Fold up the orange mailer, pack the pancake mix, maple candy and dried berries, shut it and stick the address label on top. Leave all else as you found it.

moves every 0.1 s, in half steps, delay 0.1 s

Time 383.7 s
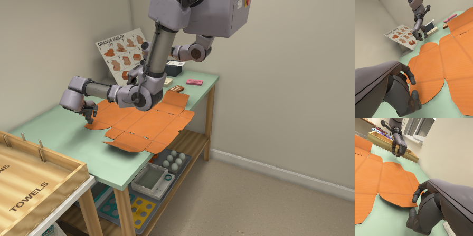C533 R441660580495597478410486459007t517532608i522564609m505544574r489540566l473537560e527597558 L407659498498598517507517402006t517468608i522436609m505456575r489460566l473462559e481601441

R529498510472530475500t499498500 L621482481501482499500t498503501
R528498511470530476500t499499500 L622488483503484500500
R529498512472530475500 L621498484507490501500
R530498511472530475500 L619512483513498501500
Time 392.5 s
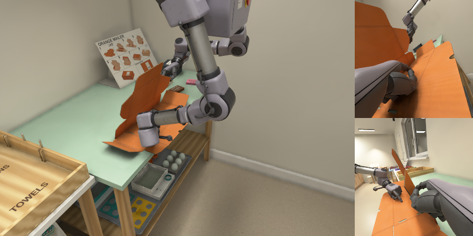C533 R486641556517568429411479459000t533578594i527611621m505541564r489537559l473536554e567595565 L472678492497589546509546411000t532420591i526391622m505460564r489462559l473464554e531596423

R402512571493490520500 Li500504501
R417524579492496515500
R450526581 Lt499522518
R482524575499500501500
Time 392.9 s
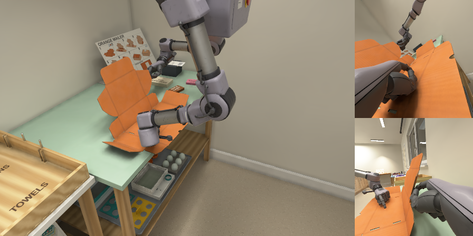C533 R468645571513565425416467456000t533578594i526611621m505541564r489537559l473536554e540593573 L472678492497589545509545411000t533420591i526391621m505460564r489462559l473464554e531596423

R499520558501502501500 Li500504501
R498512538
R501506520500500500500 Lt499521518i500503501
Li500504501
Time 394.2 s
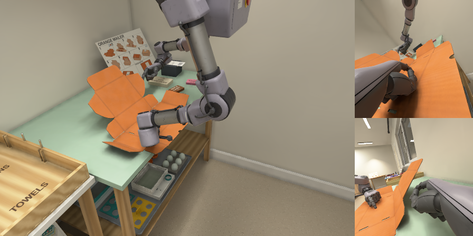C533 R462651578514557419408478469000t533578594i526611621m505541564r489537559l473536554e523587578 L472678492497589545509545411000t532420590i526390621m505460564r489462559l473464554e531596423

R457516446493512481500
R456512426495508488500 Lt499519517i500502501
R456504423
R470496434503496508500 Lt499518517
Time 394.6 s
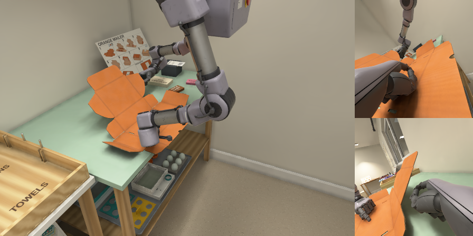C533 R453653565515552416404487475000t533578594i526611621m505541564r489537559l473536554e522591569 L472678492497589545509545411000t532420589i526390621m505460564r489462559l473464554e531596423

R487484451511486521500
R513470464516478536500
R538462469518472543500
R563458468513480528500
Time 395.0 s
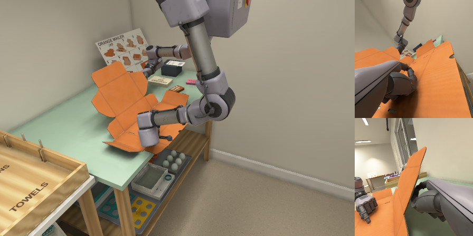C533 R455648557513564424413470460000t533578594i526611621m505541564r489537559l473536554e530596563 L472678492497589545509545411000t532420589i526390621m505460564r489462559l473464554e531596423

R578458460507490507500
R595468450505500491500t500500501 Lt499518517
R602478446506506484500
R607494442504510480500 Lt499517517
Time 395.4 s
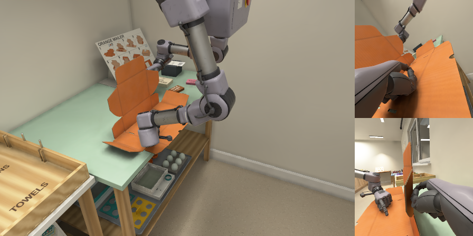C533 R473641547516569429414475456000t533578595i526611621m505541564r489537559l473536554e555600556 L472678492497589545509545411000t532420589i526390621m505460564r489462559l473464554e531596423

R601510443504512480500
R596528446503512484500
R578538454501510493500
R559538467500508497500
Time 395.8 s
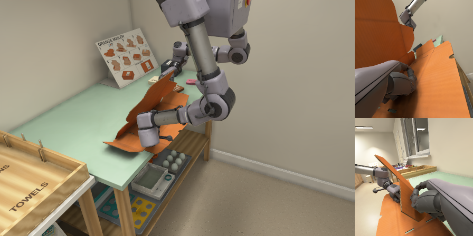C533 R493646536517569429408485463000t533578595i527611621m505541564r489537559l473536554e576597547 L472678492497589545509545411000t532420589i526390621m505460564r489462559l473464554e531596423

R542532476500506497500
R522522487
R505508497i500499500
R474480514500494503500
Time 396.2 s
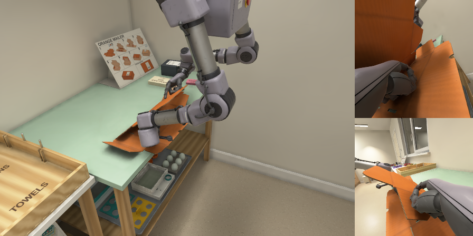C533 R498650533516568429407486466000t533578595i527612621m505541564r489537559l473536554e581596544 L472678492497589545509545411000t532420589i526390621m505460564r489462559l473464554e531596423

R442456532499490504500i500498500 Li500504501
R412452551499488507500t500500499 Lt500517517
R399462557496488510500
R388482561494486519500
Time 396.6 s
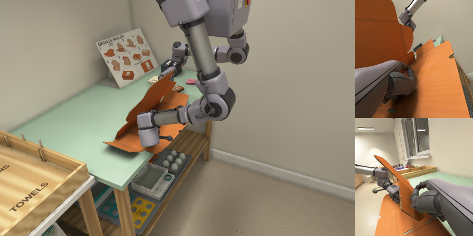C533 R482642542518568429411481459000t533578594i526610621m505541564r489537559l473536554e565599553 L472678492497589545509545411000t532420589i526390621m505460564r489462559l473464554e531596423

R389504559490488523500
R397520556491492519500
R412530551495500509500
R436534551496506499500 Li500504502
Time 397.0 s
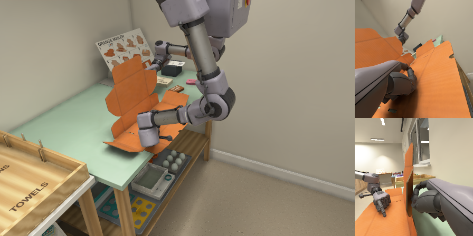C533 R461645554513566426417467456000t533578594i526610621m505541564r489537559l473536554e538598561 L472678492497589545509545411000t532420589i526390621m505460564r489462559l473464554e531596423

R464534559495508493500
R503524575496508489500
R531512589
R546502584503500500500 Lt499516517
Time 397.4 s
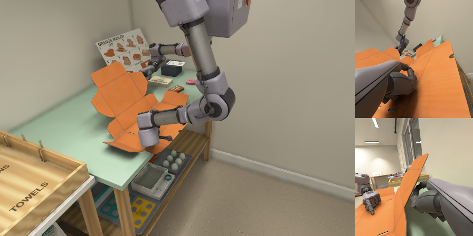C533 R459649569513562423413470461000t533578594i526610621m505541564r489537559l473536554e527592571 L472678492497589545509545411000t532420589i526389621m505460564r489462559l473464554e531596423

R545496570505496510500
R534496546504494511500
R522496530502494507500
R511498515
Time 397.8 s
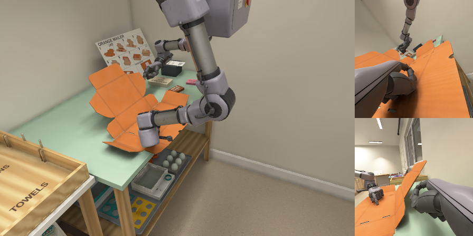C533 R466648580512565425416466457000t533578594i526610621m505541564r489537559l473536554e528588579 L472678492497589545509545411000t532419589i526389621m505460564r489462559l473464554e531596423

R506500505501498501500 Li500505502
hold
Lt499517517
Li500505501
hold
R506498500500502500500 L503522497
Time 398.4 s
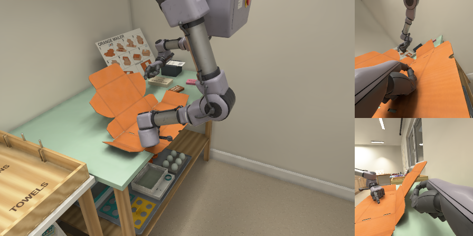C533 R467648581512565425417466456000t533578594i526610621m505541564r489537559l473536554e528588579 L472678492497589545509546411000t532419589i526390621m505460564r489462559l473464554e531596423

R533490502509504505500 L501510496
R563480505515508510500 L501496496i500505502
R581474502518510513500 L501484496i500505502
R596472489522512517500 L493478499497506500500t500513510i500500501
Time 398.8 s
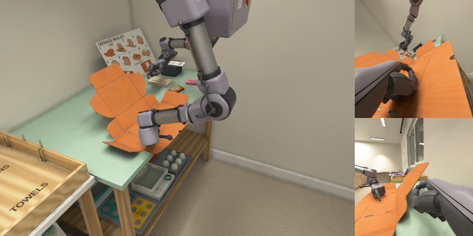C533 R475646582506571430417465457000t533578594i526610621m505541564r489537559l473536554e550590580 L472676492496590544508544411000t532425597i526394622m505460564r489462559l473464554e533596423

R615476473530516524500 L484476509499514501500t500508506i500496499
R613494442531518525500 L477482517499520501500t501499499
R597516412528520525500 L476492518497524500500t501489492
R581532390526522525500 L468498515497524500500t501488491i500499499
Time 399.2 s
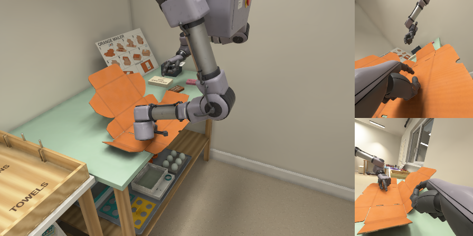C533 R496643575488584447418462458000t533578594i526610621m505540564r489537559l473536554e589577580 L469672494501590543499543410000t532434604i526391622m505460564r489462559l473464554e527598426

R577538386527522524500 L470500516499524501500t500490492
R575540388527520524500 L474504517497524500500
R575540388528520525500 L473502519497524500500t500498498
R573540391527520524500 L471500517499524499500
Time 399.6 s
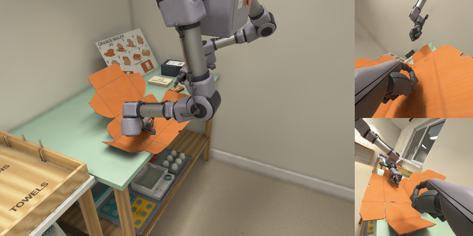C533 R511651552466588468419455463000t533578594i526610621m505540564r489537559l473536554e610570560 L463672497508591541483542411000t532422595i526390621m505460564r489462559l473464554e516601431

R574542389528520522500 L471502517500524500500
R567546391527518521500 L475506516499522501500
R561554389525518520500 L480512514497518500500
R536574399519514517500 L488516511499512499500
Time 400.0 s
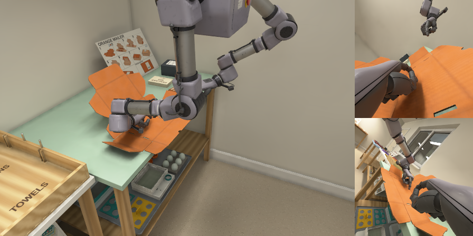C533 R525660530449586493421450465000t533578594i526610621m505540564r489537559l473536554e617568531 L458673501514591539468541415000t533422594i526390621m505460564r489462559l473464554e505603437

R503590415512508511500 L495518503
R474604426505502507500 L497520500
R461608436 L499522499
R452586458 L500520500
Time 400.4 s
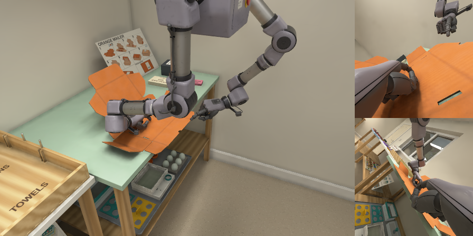C533 R525679512443582504422447466000t533578594i526610621m505540564r489537559l473536554e602581516 L457677502516591538465541416000t533422594i526390621m505460564r489462559l473464554e501603438

R451554486 L501520501499500501500
R461522505 L502520504t500503504i500502501
R475500513 L503520505i500502501
R488482511 L504518504
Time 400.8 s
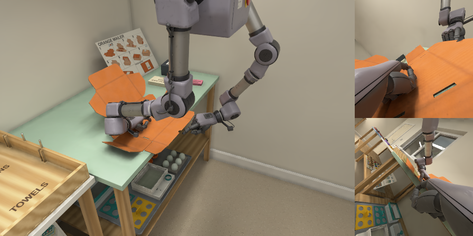C533 R516688509442582502423447465000t533578594i526610621m505540564r489537559l473536554e594587515 L456678501517591538465542416000t533417588i527385619m505460564r489462559l473464554e500603438

R495466509 Li500504502
R493454507
R491452508l500501501 Lt499507508i499505503
R484450509 Lt499507509i499507503
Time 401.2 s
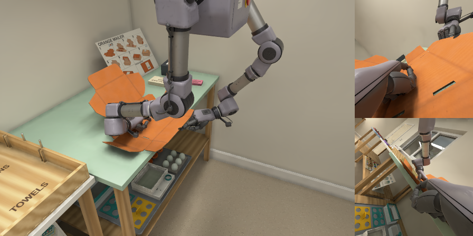C533 R515682510443582502423447465000t533578594i526610621m505540564r489537559l473536553e599583512 L456678501517591539465542416000t533417588i527385619m505460564r489462559l473464554e499603438

R475450513 Lt499508510i499508504
R470454516l500501502 Lt499509510
R467456519 Lt500509511i499509504
R467464519 Lt500510512i499508503
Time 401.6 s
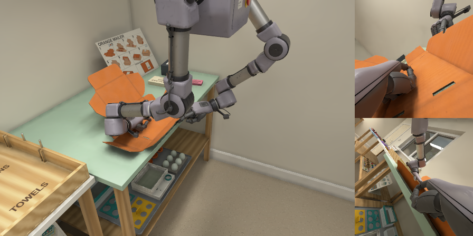C533 R510672512442582502423446466000t533578594i526610621m505540564r489537559l473536554e602579509 L456678501517590539465543416000t532417589i527386620m505460564r489462559l473464554e500603438

R467470519 Lt500511512i499509503
R464476519i500502500l500500501 Lt500512512
R462482522 Lt500513513i499509503
R459490522i501506498l500499499 Lt499513514i499511503
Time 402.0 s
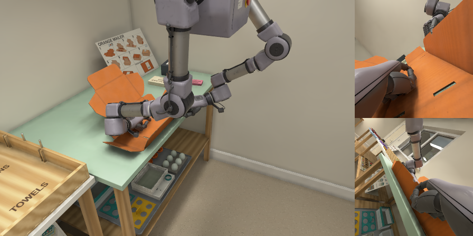C533 R504667515443582502423447465000t533578594i526605623m505540564r489537559l473537555e600580507 L456678502517590539466543416000t532418590i527387620m505460564r489462559l473464554e500603438

R458494524i501506498 L504520498t499514514
R459502522i501507498 Lt499515514i499512504
R459508522i501507498 Lt499516515
R464514519i501506498 Li499512504
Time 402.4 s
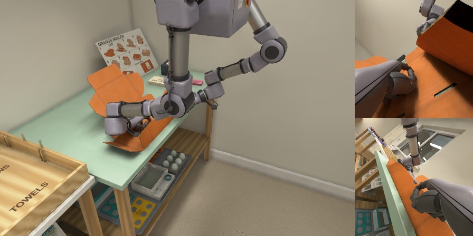C533 R496666520443582502423447464000t533578594i526609622m505540564r489537559l473536554e595584508 L456678502517590539466543416000t532419591i527389621m505460564r489462559l473464554e500603438

R470516516i501505498 Lt499516515
R478518513 Lt499516515
R484516509i500501499 Lt499517515
R490512505i500499500
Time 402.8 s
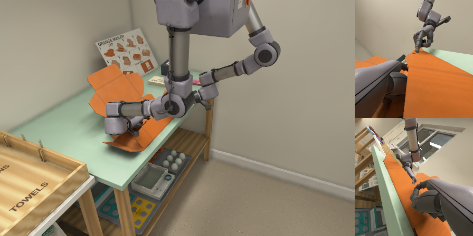C533 R491669523442582502423446465000t533578594i527615619m505540564r489537559l473536554e591587510 L456678502517590539466543416000t532420592i527389621m505460564r489462559l473464554e500603438

R492506503i500497501 Lt499517516
R505494497i500498501 Li499511503
R521482489i500497501 Lt499517516
R537478479i500496502 Lt499518516
